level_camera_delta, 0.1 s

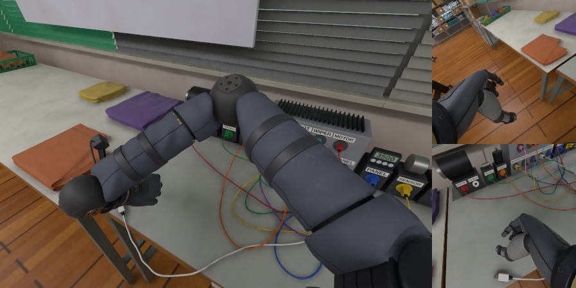R -206 430 368, -38 72 58, 92 22 34, 12, tips 15 27 124, 15 66 125, 6 43 75, -10 40 66, -22 40 59. L -522 214 43, 16 97 20, 78 1 -63, 51, tips 15 -2 124, 15 -92 125, 6 -43 74, -10 -40 66, -21 -39 59. Base. Head -31 38. Camera 1306, 0 62 79, 100 0 0

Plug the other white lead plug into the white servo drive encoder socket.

R471509478502492492501t500500500i500500500m500500500r500500500l501499500 L500500500500500500501t501500500i500500500m500500500r500500500l500500500 B500500500
